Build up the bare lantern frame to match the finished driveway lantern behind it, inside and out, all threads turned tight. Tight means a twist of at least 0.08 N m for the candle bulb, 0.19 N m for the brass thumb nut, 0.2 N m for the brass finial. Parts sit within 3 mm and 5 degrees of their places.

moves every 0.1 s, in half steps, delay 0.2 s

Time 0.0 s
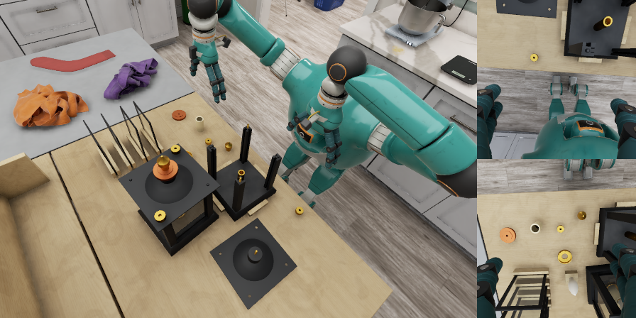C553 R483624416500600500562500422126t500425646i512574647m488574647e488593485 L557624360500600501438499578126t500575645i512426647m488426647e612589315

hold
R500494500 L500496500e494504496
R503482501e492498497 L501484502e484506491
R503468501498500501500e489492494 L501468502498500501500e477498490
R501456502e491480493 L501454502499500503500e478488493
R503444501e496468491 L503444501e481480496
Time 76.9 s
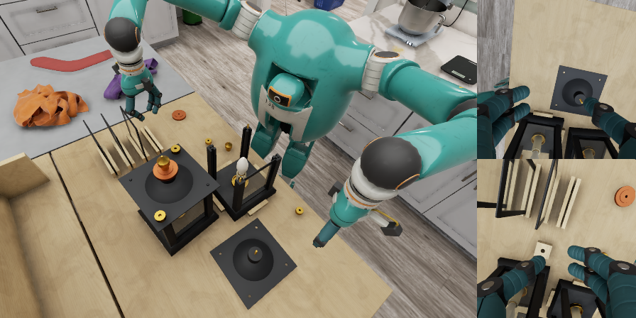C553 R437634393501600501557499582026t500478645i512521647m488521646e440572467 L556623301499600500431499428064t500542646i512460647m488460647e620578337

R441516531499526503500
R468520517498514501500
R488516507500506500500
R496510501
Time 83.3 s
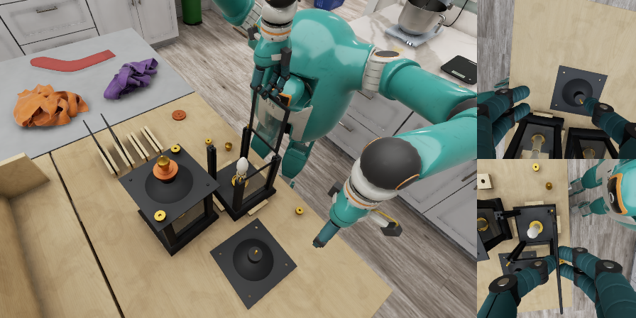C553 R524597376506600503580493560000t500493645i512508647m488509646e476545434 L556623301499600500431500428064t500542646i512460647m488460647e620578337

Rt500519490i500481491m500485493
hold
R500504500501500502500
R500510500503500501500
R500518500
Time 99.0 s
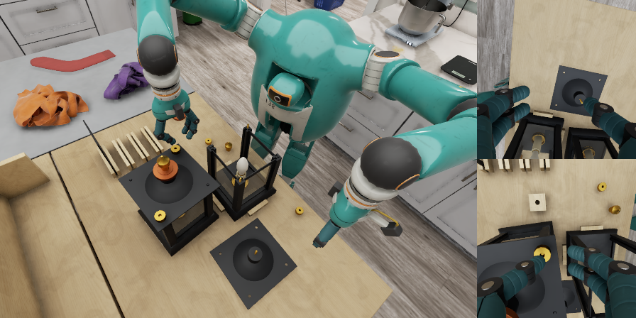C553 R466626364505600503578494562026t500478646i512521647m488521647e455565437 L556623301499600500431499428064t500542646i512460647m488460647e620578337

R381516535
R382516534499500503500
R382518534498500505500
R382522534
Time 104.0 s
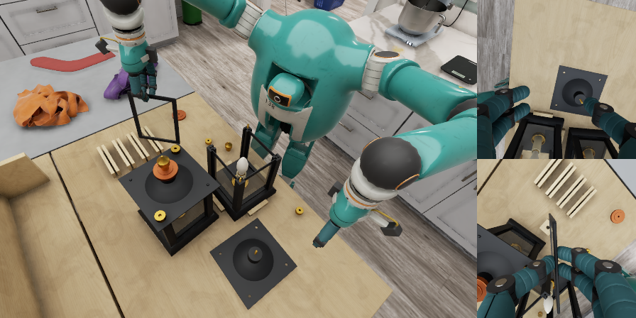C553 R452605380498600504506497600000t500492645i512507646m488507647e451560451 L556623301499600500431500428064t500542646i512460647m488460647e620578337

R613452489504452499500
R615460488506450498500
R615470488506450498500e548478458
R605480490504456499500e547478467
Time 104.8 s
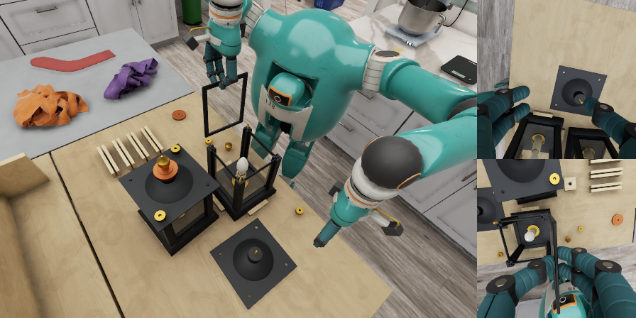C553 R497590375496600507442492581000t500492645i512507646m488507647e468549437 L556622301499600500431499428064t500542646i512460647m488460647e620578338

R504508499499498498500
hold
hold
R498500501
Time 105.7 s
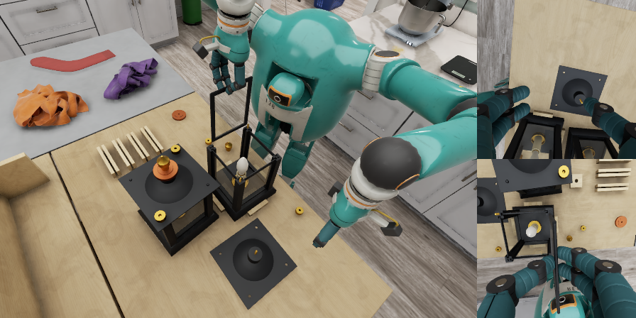C553 R500593374496600507439492578000t500492645i512507646m488507647e469550435 L556623301499600500431499428064t500542646i512460647m488460647e620578337

R502512499
R500506500
hold
hold
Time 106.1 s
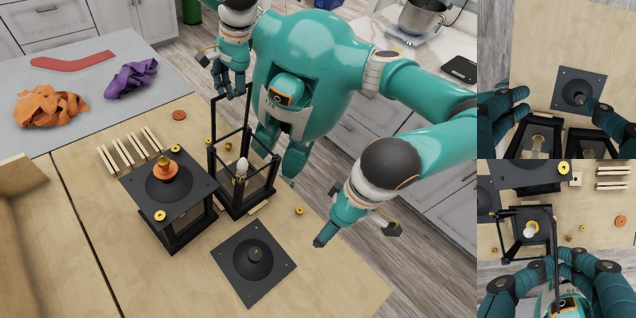C553 R500597374495599509439490578000t500491645i512507646m488506647e468552434 L556623301499600500431500428064t500542646i512460647m488460647e620578337

hold
R500506500500498500500
R502514499
R502520499499498498500
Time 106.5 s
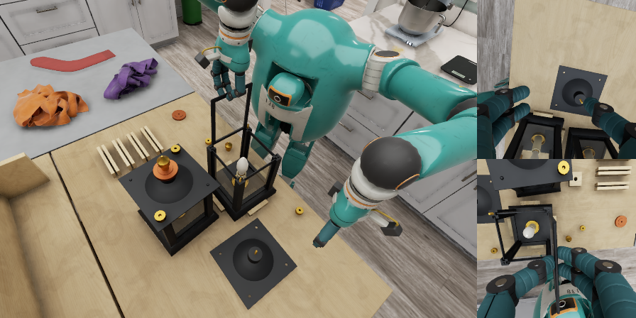C553 R500597374495599509439490578000t500492645i512507646m488506647e468552434 L556623301499600500431499428064t500542646i512460647m488460647e620578337

R500528500
R498546501
R500566500
R500580500e485520495
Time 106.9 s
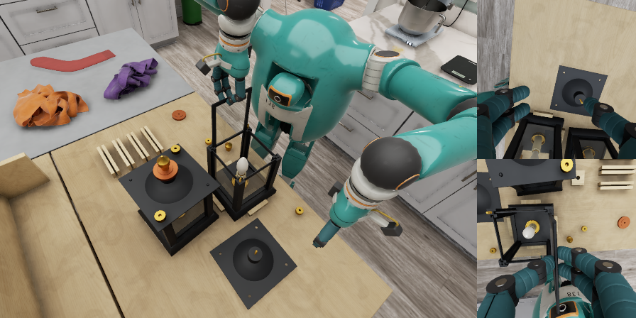C553 R500602374495600509437490577000t500491645i512507646m488506647e467554433 L556623301499600500431499428064t500542646i512460647m488460647e620578337

R500584500e486522492
R500584500498500501500
R500582500
R500578500
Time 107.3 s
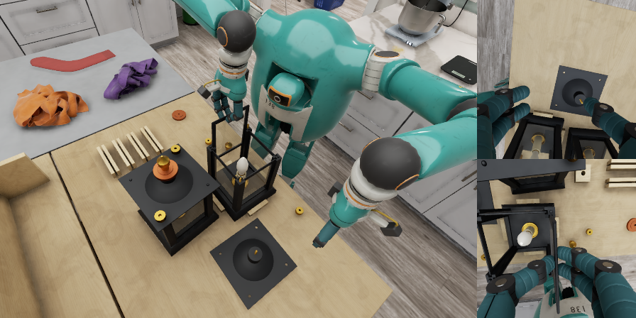C553 R500618374495599509438490577000t500491645i512507646m488506647e463558432 L556623301499600500431500428064t500542646i512460647m488460647e620578337

R500572500
R500554500
R500534500
R500518500
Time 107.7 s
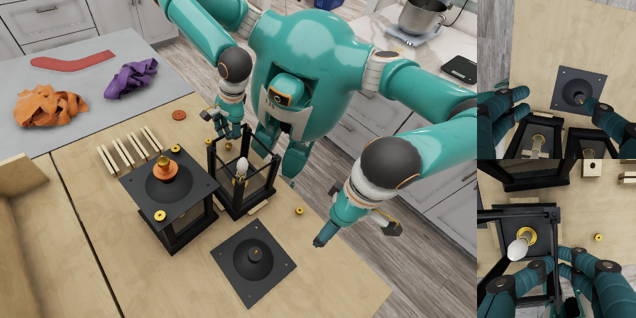C553 R500635374495600508438490578000t500491645i512507646m488506647e460565429 L556623301499600500431499428064t500542646i512460647m488460647e620578337

R500510500
hold
hold
hold
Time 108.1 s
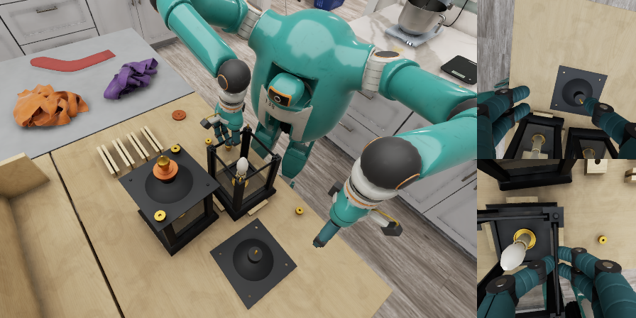C553 R500641374495600508438490578000t500491645i512507646m488506647e460568428 L556623301499600500431499428064t500542646i512460647m488460647e620578337

Rt500510496i500492497m500491496 L487514501500502500500
R500498500t500499500i500499500m500499500 L473530502500504500500
R500498500t500499500i500501500m500501500 L454552503500506500500
R500492500t500498500i500503500m500503500 L441566501500508500500
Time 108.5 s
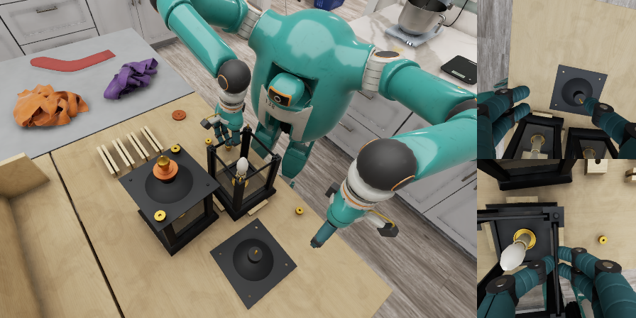C553 R500641374495600508438491578000t500491645i512507647m488507647e460568428 L554625301499600500430499428064t500542646i512460647m488460647e619579337

R500476500t500497499i500504499m500504499 L430578501500510500500
R498458505500506500500t500492499i500509499m500510499 L426582503500510500500
R491454527498526501500t500484500i500516500m500517500 L426586503500510500500
R484458549496550501500t500482500i500519500m500519500e485460555 L427582504498510501500
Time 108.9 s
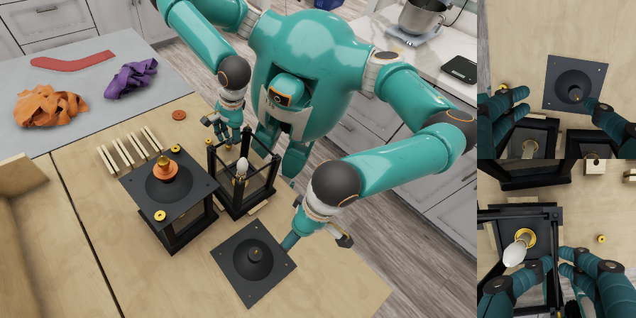C553 R500637374495600508438491578005t500488645i512510646m488510647e460567429 L540639301500600500426500433064t500542646i512460647m488460647e609585335

R476468571493572503500 L433574504499510503500
R471478588493590503500t500493500i500508500 L448560503501508502500
R468486596494598502500 L468546501500504500500
R467486598494602502500e473476609 L483534500
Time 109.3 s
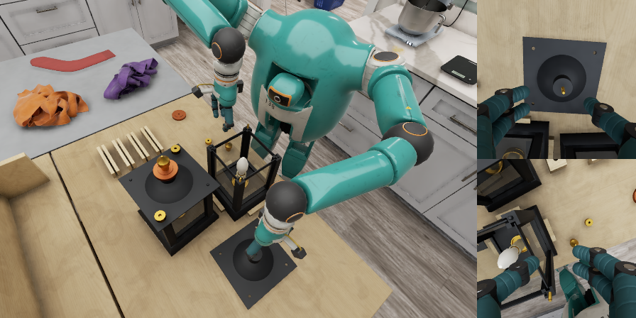C553 R496629386496600505475494597041t500470645i512528646m488528647e457559440 L526656302499600501421500439064t500542646i512460647m488460647e594595336

R469484599494604500500e477482614 L496520500
R471484597496602500500e480496617 L500508500
R470486591496594500500
R473488581497584499500 L500502500
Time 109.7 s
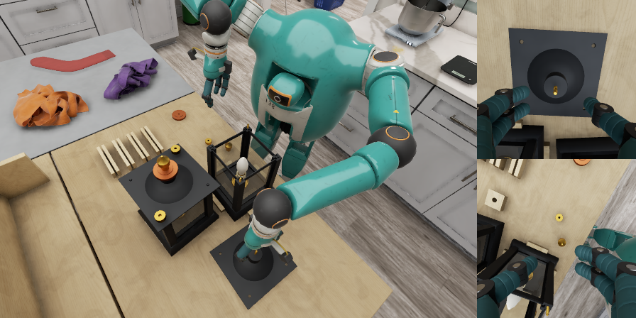C553 R490626408499600502549499587044t500469645i512530647m488530647e450555464 L522663302500600500420500439064t500542646i512460647m488460647e588599337

R480488559499562498500
R486494537500540500500 L500500500
R493498520500522500500
R497498508500512500500 L500500500
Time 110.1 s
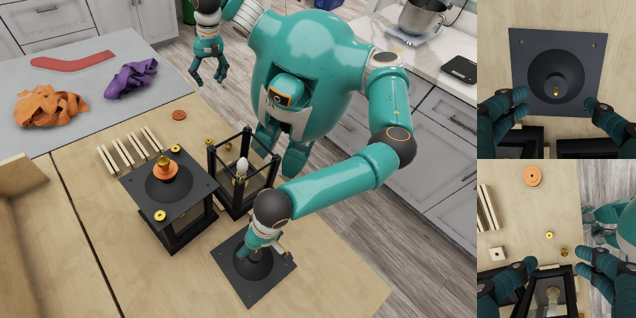C553 R485624423500600500587500549044t500469645i512530647m488530647e447559486 L522663302500600500420500439064t500542646i512460647m488460647e589600336

R499498503
hold
hold
R500500500 L502514499t500495500i500505500m500505500
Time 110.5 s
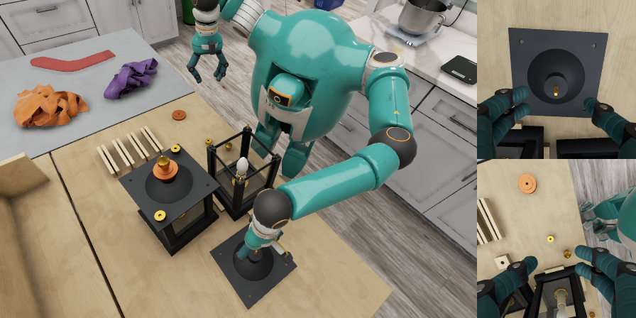C553 R484623425500600500591500541044t500469645i512530647m488530647e447560489 L522663302500600500420500439064t500542646i512460647m488460647e589600336

L501530497
L502542499t500495500i500505500m500505500
L500542500t500495500i500505500m500505500
L500542500t500495500i500505500m500505500
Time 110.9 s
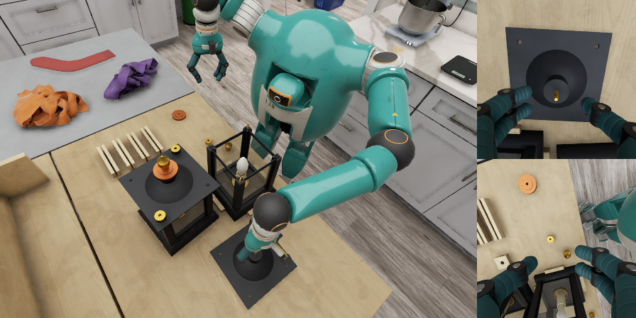C553 R484623425500600500591500542044t500469645i512530647m488530647e447560489 L523667302500600500420500439057t500538646i512464647m488464647e589601336

L500536500t500495500i500505500m500505500
L502524499t500495500i500505500m500505500
L502516499t500494500i500506500m500506500
Lt500494500i500506500m500506500
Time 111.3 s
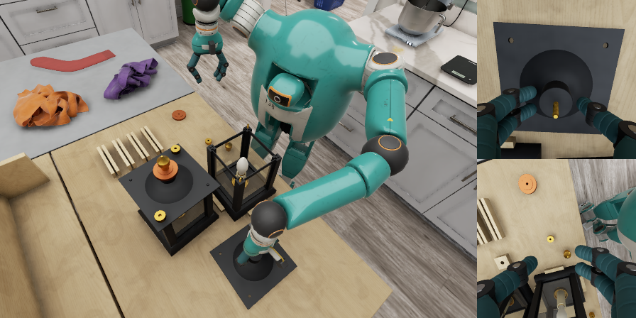C553 R484623425500600500591500542044t500469645i512530647m488530647e447560489 L523675302500600500420500439047t500532646i512469647m488469647e588606337

Lt500494500i500506500m500506500
Lt500497500i500506500m500506500
Lt500500499i500506500m500506500
Lt500492498i500505499m500505499
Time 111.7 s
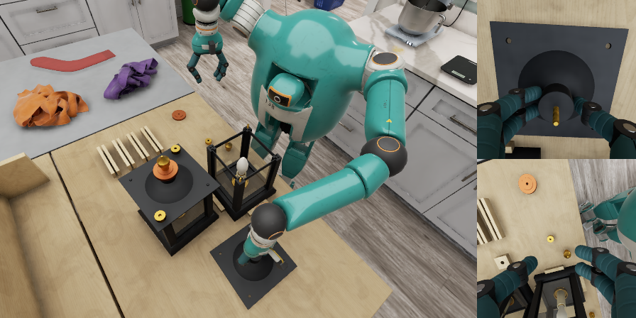C553 R484623425500600500591500542044t500469645i512530647m488530647e447560489 L523677302500600500420500439035t500527646i512475647m488475647e588607337

Lt500479492i500514495m500514495
Lt500467486i500522491m500522491
Lt500465483i500525489m500525489
Li500526489m500525489
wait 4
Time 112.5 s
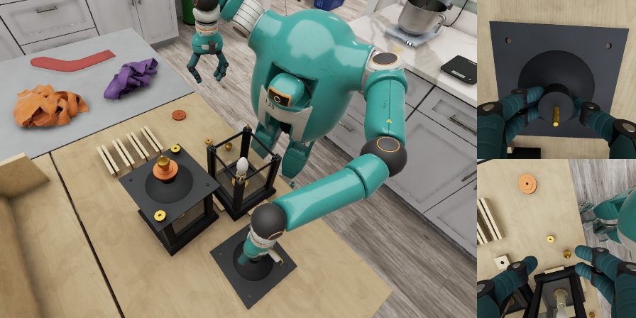C553 R484623425500600500591500542044t500469645i512530647m488530647e447560489 L523677302500600500420500439030t500525645i512478646m488478646e588607337

L501496502
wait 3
L500490500
L500482500
L500466500
L498448501
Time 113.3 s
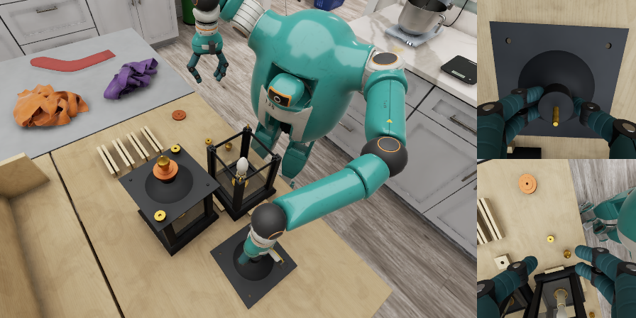C553 R484623425500600500591500542044t500469645i512530647m488530647e447560489 L523677302500600500420500439030t500525645i512478647m488478646e588607336

L498414505
L497388510
L498376511
L499374513500500500500
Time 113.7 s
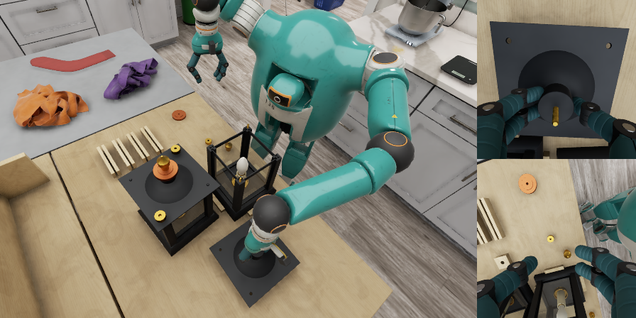C553 R484623425500600500591500542044t500469645i512530647m488530647e447560489 L523665302500600500420500439030t500525645i512478647m488478646e589601336

L497374514
L496374517
L494386524
L493402537
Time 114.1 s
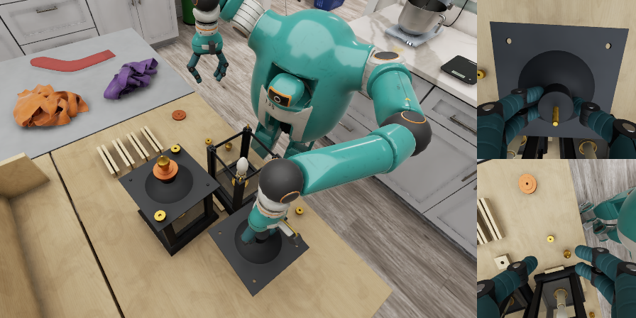C553 R484623425500600500591500542044t500469645i512530647m488530647e447560489 L522639305499600500420499440030t500525645i512478647m488478646e590588338

L490432564e505456513
L485460589500498500500e516466509
L480482610e513476506
L477490620e505482507
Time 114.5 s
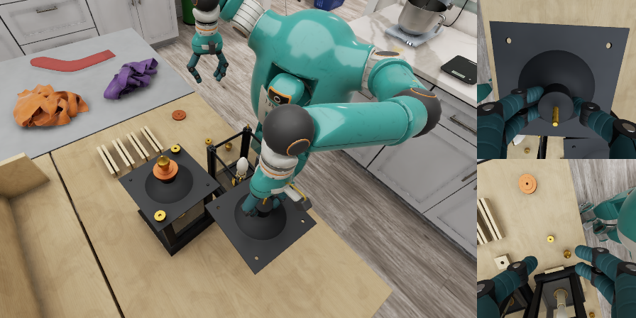C553 R484623425500600500591500542044t500469645i512530647m488530647e447560489 L521619314499600500420499440030t500525645i512478647m488478646e589577341

L479492624e495482510
L480492621e488480513
L480496615
L481500597502498499500
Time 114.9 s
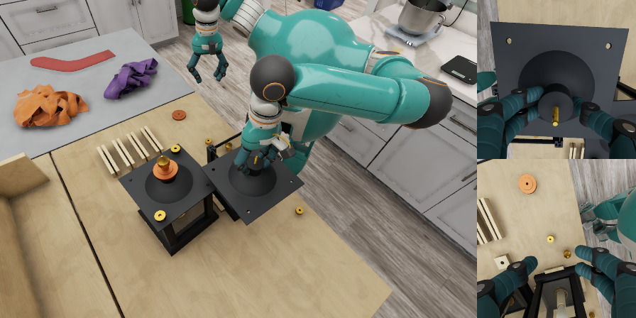C553 R484623425500600500591500542044t500469645i512530647m488530647e447560489 L516616339499600500421499439030t500525645i512478647m488478646e590572343

L486502570
L492506541
L498508516
L501506504
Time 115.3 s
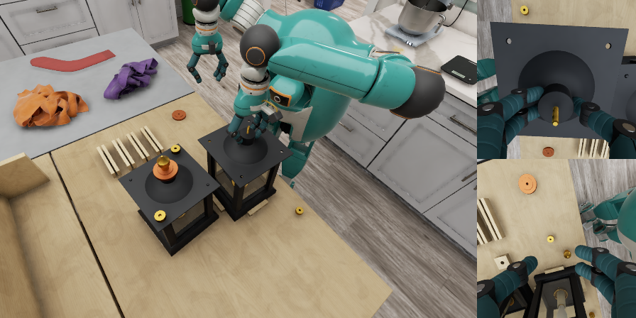C553 R484623425500600500591500542044t500469645i512530647m488530647e447560489 L513617360500600500421500438030t500525645i512478647m488478646e586569346

hold
hold
hold
L500508500
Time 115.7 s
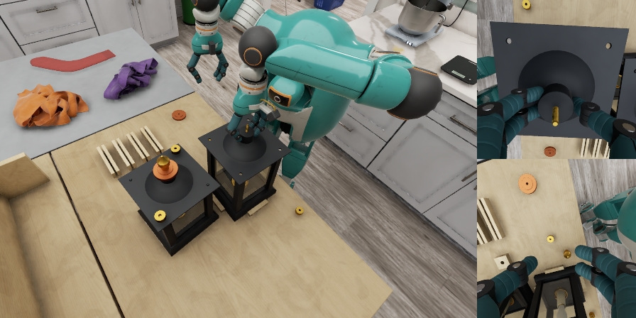C553 R484623425500600500591500542044t500469645i512530647m488530647e447560489 L513619362500600500421500438030t500525645i512478647m488478646e585570346

L501518502502502499500
L501520502
L501516502
L501516502
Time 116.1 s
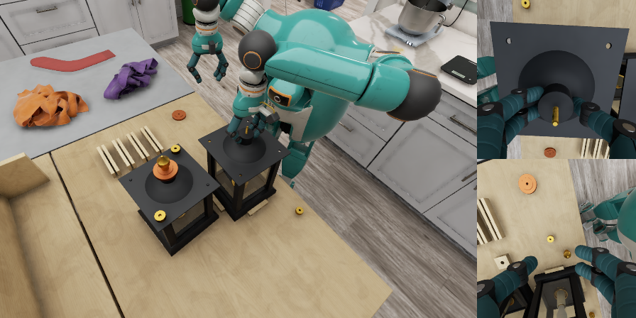C553 R484623425500600500591500542044t500469645i512530647m488530647e447560489 L513621362500600501421501439030t500525645i512478647m488478646e585571345

L500516500
L500512500
L500506500
L500502500
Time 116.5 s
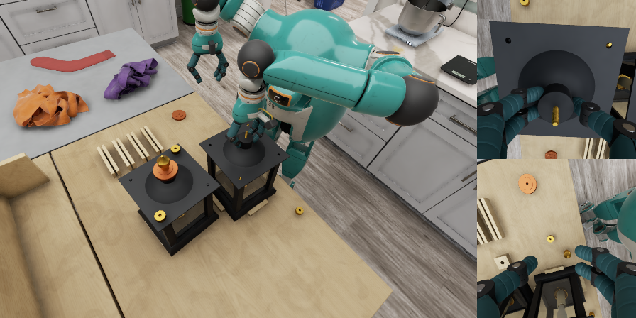C553 R484623425500600500591500542044t500469645i512530647m488530647e447560489 L513626362500600501421501439030t500525645i512478647m488478646e585573344

hold
hold
hold
hold
R500518496500482500500 L500498500t500474490i500520493m500520493
